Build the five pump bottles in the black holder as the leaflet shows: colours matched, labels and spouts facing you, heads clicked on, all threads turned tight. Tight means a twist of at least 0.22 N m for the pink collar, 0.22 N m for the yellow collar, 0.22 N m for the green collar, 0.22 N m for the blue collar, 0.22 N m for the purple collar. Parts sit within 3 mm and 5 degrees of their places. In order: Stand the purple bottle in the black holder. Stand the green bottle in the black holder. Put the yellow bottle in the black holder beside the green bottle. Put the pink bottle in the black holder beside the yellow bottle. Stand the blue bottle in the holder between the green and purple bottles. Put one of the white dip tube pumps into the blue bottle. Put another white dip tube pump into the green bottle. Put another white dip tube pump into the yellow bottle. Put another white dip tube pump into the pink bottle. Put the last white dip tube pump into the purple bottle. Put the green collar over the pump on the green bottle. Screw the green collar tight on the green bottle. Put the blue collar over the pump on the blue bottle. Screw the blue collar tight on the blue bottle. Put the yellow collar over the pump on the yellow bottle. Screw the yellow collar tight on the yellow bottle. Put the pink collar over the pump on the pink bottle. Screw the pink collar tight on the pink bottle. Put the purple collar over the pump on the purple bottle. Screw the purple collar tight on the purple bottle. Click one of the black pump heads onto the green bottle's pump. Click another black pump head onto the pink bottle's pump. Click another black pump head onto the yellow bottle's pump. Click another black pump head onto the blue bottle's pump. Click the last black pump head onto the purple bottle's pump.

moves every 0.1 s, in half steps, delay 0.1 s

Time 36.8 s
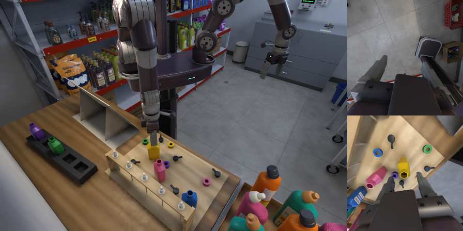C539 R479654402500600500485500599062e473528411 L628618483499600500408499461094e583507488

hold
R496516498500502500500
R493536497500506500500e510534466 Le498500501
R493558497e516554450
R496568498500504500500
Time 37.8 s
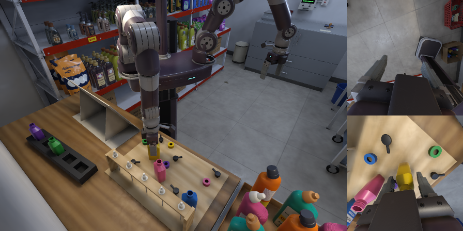C539 R478670401500600501488499599062e477543400 L628618483499600500408499461094e583508488

hold
hold
R498500501499500498460
R498500501499500498460
R498498501500500500460
R498498501500500500463
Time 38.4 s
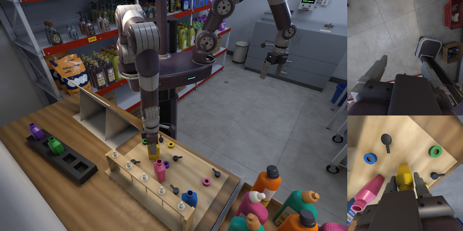C539 R478671401500600500488500599037e477543400 L628618483499600500408499461094e583508488

hold
hold
R496488500
R494466501
R476450499500506500500
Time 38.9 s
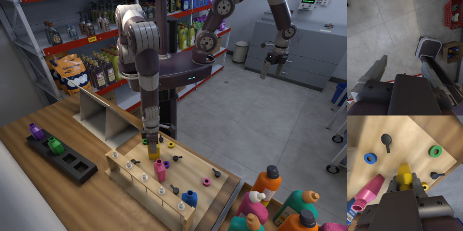C539 R478670401500600500488500599036e477542400 L628618483499600500408499461094e583508488

R447446495500514500500
R414452490500522500500
R389458488501526502500e398460495 Le500502500
R376464494501530502500e389464503
R373468503501530502500e385468505 Le500500500
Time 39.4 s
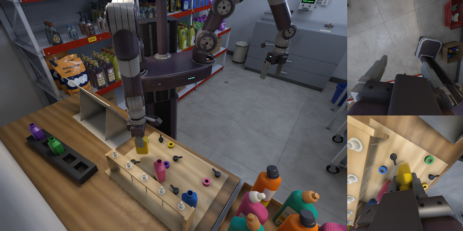C539 R462657399501600500502500600036e460530402 L628618483499600500408499461094e583508488

R373474511501528502500e388474508 Le500502500
R374480512499528503500e388482517 Le498504501
R383486509498526501500e404488524 Le497504499
R400490498500520500500
R414492490500518500500
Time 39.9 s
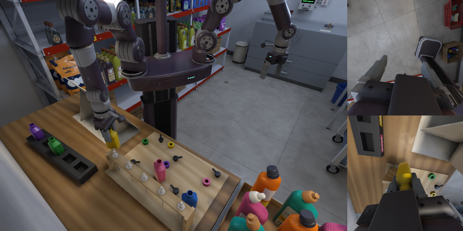C539 R429651400500600499527500596036e430524406 L628618483499600500408499461094e583508488

R424492483500516500500
R442494486498512501500
R456498494
R465500496500506500500
R468500494500506500500
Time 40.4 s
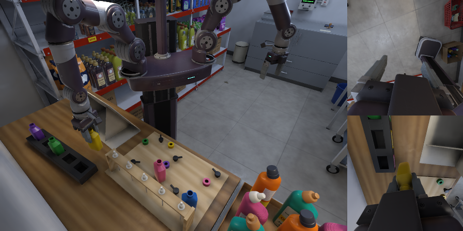C539 R411650397500600500538500592036e419524409 L628618483499600500408499461094e583508488

R467498492500506500500
R465498493500506500500
R466498495500506500500
R439500488498510501500
R403502480498514501500
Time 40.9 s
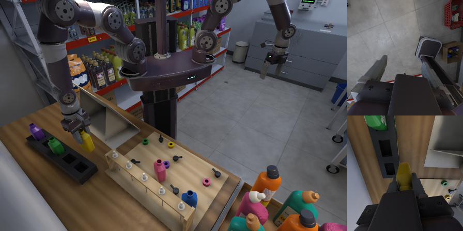C539 R403650395501600500543500590036e414525411 L628618483499600500408499461094e582508488

R395512478500514500500
R409522481501512502500
R440530487499508503500
R475534494499504503500
R494526499
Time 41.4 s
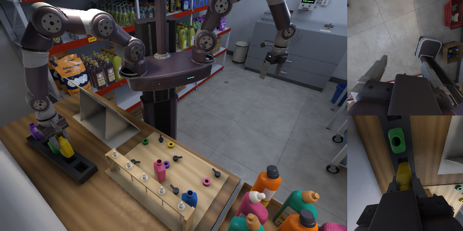C539 R380654390501600500553500585036e402534412 L628617483499600500408499461094e583508488

hold
R501500502
hold
hold
hold
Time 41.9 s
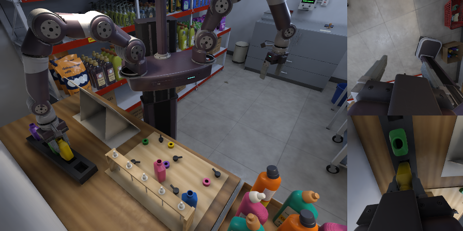C539 R380658390500600500553500585036e401538411 L628618483499600500408499461094e582508488

hold
R503498501
hold
R503498501
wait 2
R501512502
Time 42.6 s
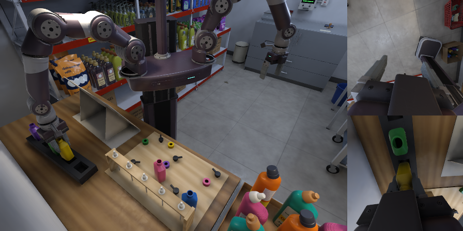C539 R380658389500600500553500585036e401537411 L628618483499600500408499461094e582508488

R499526503
R499538503
R501544502
R501542502
R500530500
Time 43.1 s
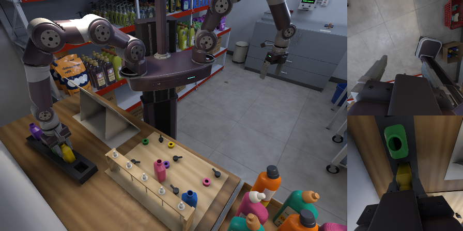C539 R380666390500600500553500585036e399544409 L628618483499600500408499461094e582508488

R501514502
hold
R501500502
hold
R500500500500500500526
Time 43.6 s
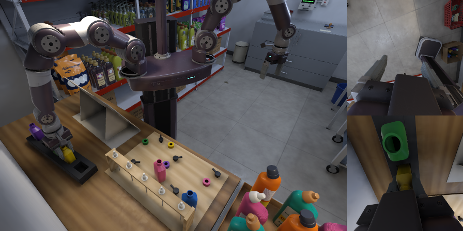C539 R380669390500600500553500585036e398547408 L628618483499600500408499461094e582508488

hold
hold
hold
R501494502
R501480502
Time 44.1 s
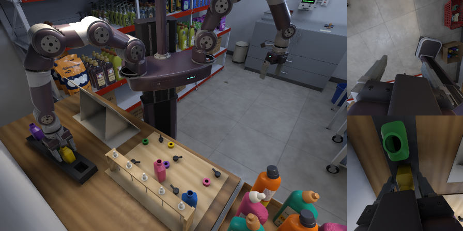C539 R380670390500600500553500585062e398548408 L628618483499600500408499461094e582508488

R501460502
R501434502
R503414501500498500500
R520420497502486499500
R543436494502470499500
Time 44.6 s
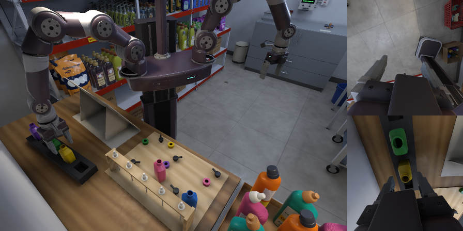C539 R380655389499600499552501585062e402537411 L628618483499600500408499461094e582508488

R579454487502446499500
R609466482501424497500
R624476480501412497500
R628482480499410498500
R629486481501408497500
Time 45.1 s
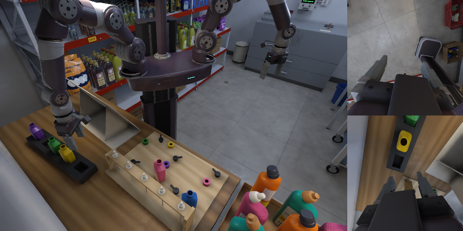C539 R405645386500600500495500600062e417524409 L628618483499600500408499461094e582508488

R629488481501406497500
R628492480501406497500
R628496480501406497500
R630498478501406497500
R631502480501406497500
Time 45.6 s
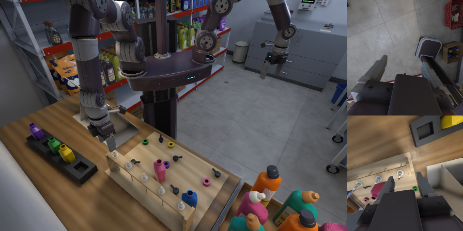C539 R439642380499600500422499562062e440519404 L628618483499600500408499461094e582508488

R629506481501406497500
R628508480501408497500
R627510478500410496500
R622516481500414496500
R605526484501426497500
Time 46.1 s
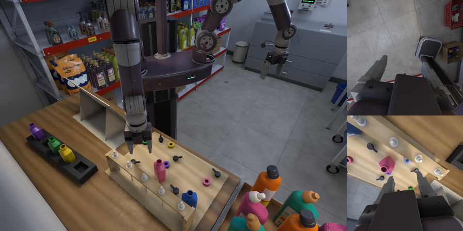C539 R473645375499600500401499484062e464522401 L628618483499600500408499461094e582508488

R580534488501444497500
R545538493500466496500
R518538498
R503524501499496498500
hold
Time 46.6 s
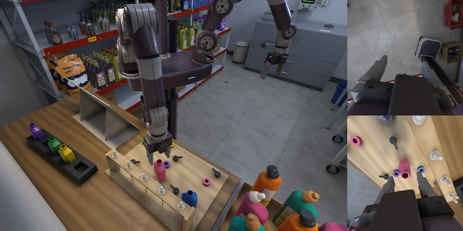C539 R488654373499600501413500451062e476531397 L628618483499600500408499461094e582508488

hold
hold
hold
R498500501
hold
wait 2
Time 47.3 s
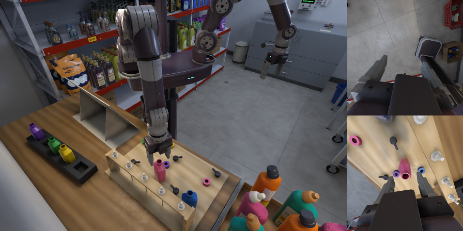C539 R488654373500600500413500450062e477532397 L628618483499600500408499461094e582508488

hold
hold
R497498502
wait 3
R497518502
R497538502
R496558500
R496566500
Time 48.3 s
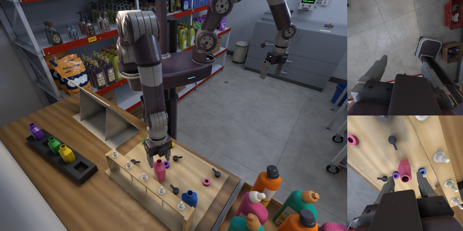C539 R487659373500600500413500450062e477535395 L628618483499600500408499461094e582508488

R497556502499500498500
R498538504
R498518504
hold
hold
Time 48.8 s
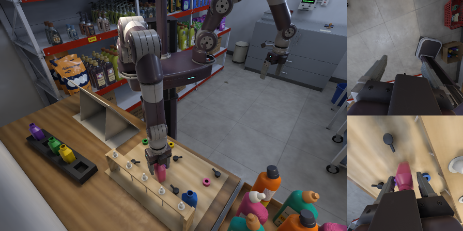C539 R487671373500600500413500450062e478546391 L628618483499600500408499461094e582508488

hold
hold
R497498499500500500460
R498498501500500500460
R498500501500500500460
R498500501500500500490
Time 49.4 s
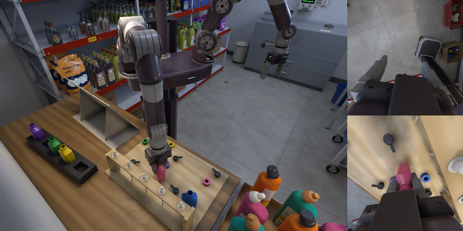C539 R487670373500600500413500450036e478546391 L628618483499600500408499461094e582508488

R497486502500500500490
R495466503500498500490
R477450512499492498500
R449446532500482500500
R420450549500472500500
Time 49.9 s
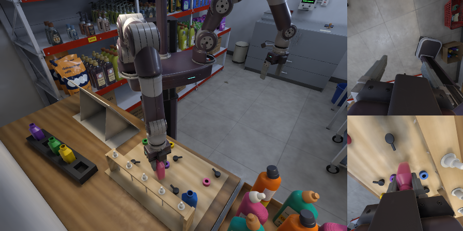C539 R485664374500600500415500448036e477540393 L628618483499600500408499461094e582508488

R400456562502464499500
R387464568503458501500
R385470569501456502500e413462511 Le500502500
R383474570501458502500e406468508
R383476565502462499500e395474520 Le502500499
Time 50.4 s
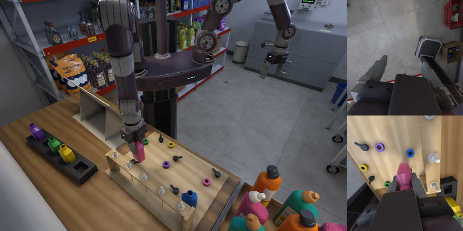C539 R460653389500600499436499423036e458527398 L628618483499600500408499461094e582508488

R381480550500472500500e389480538
R379488537501482502500e393490540
R377492506e411496543
R377496468501502502500e435508543 Le496502500
R382498439501508502500
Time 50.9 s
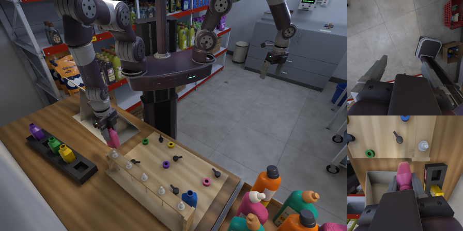C539 R428650399501600500455500411036e429523405 L628618483499600500408499461094e582508488

R388500421498510501500
R400510425499510503500
R416520432499508503500
R440530452499506503500
R468538475
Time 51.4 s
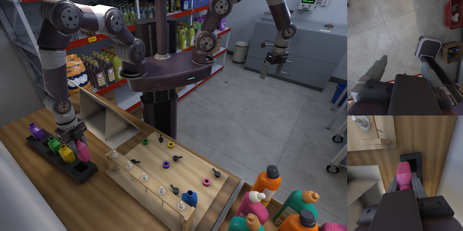C539 R402652382501600500448501415036e417531406 L628618483499600500408499461094e582509488

R490530492498502501500
R500514500
hold
hold
R498500501
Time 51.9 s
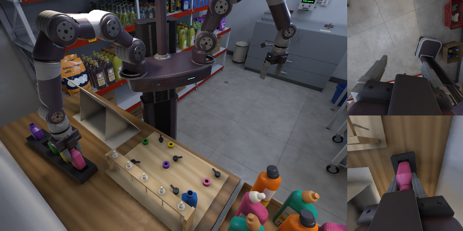C539 R398658378500600500447500415036e414537403 L628618483499600500408499461094e582509488

hold
hold
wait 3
R501498502
hold
R503498501
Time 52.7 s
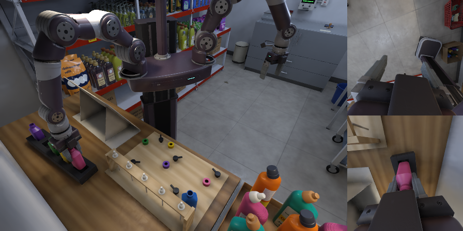C539 R398658378500600500447500415036e414537403 L628618483499600500408499461094e582509488

hold
hold
hold
R499512503
R499526503
R500540504
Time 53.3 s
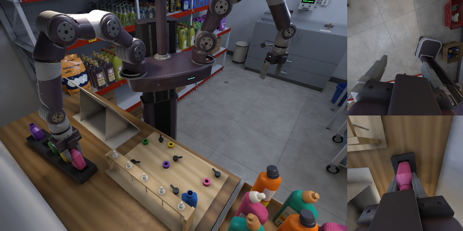C539 R398659378500600500447500415036e414538402 L628618483499600500408499461094e582508488

R499544503
R500540500
R501530502
R501516502
hold
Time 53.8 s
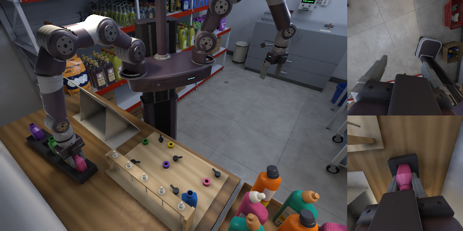C539 R398669378500600500447500415036e411547399 L628618483499600500408499461094e582509488

hold
hold
R498500501500500500500
hold
hold
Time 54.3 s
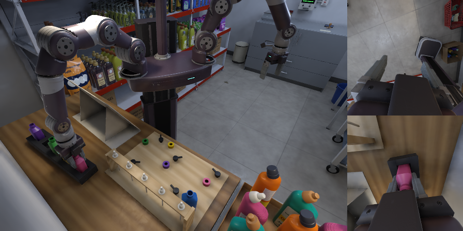C539 R398669378500600500447500415036e411547399 L628618483499600500408499461094e582509488

R500500500
R498498501
hold
hold
R501498502
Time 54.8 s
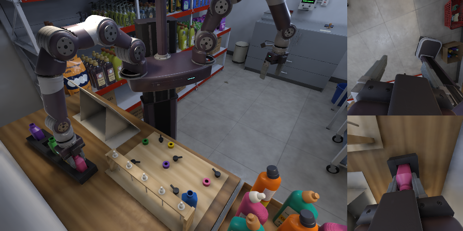C539 R398669378500600500447500415036e411547400 L628618483499600500408499461094e582509488

R501498502500500500520
hold
hold
hold
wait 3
R501488502
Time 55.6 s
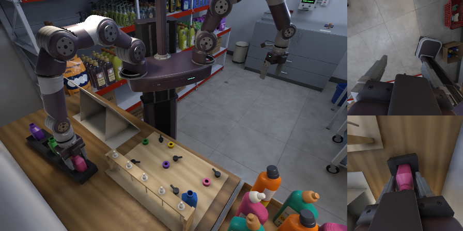C539 R398669378500600500447500415056e411547399 L628618483499600500408499461094e582509488

R501472502
R501446502
R501422502
R513416499500496500500
R532430492502490499500
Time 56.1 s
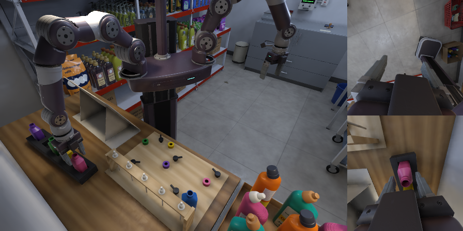C539 R398659378500600500447499415056e414538402 L628618483499600500408499461094e582508488

R563448480502480499500
R595462467502470499500
R616474459501464497500
R622480458499462498500
R623484459499462498500
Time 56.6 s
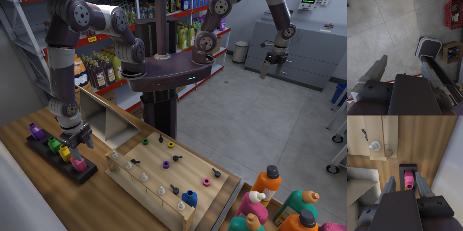C539 R417646372500600500465500406056e429527402 L628618483499600500408499461094e582508488

R626486460501460497500
R625488458501460497500
R625492458499460498500
R625496458499460498500
R624496457501460497500
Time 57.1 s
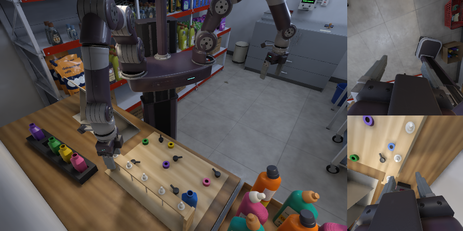C539 R450643362499600500500500400056e450526397 L628618483499600500408499461094e582508488

R625500458500460496500
R625502458498460497500
R625504458499460498500
R624506457499460498500
R624510457498462497500
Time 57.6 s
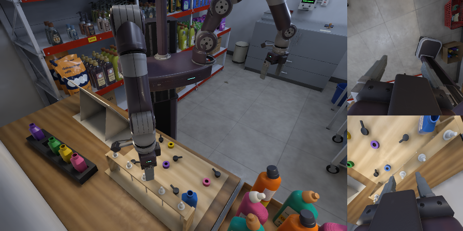C539 R483643351499600501535501407056e470532393 L628618483499600500408499461094e582508488

R622514458498462497500
R609520463499466498500
R592530469499472498500
R560536479498480497500
R527540490
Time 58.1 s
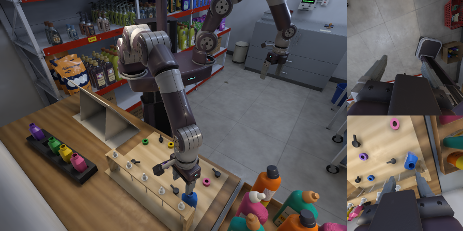C539 R513648341499600501563501422056e486549390 L628618483499600500408499461094e582508488

R506530499
R498514501499500498500
hold
hold
hold
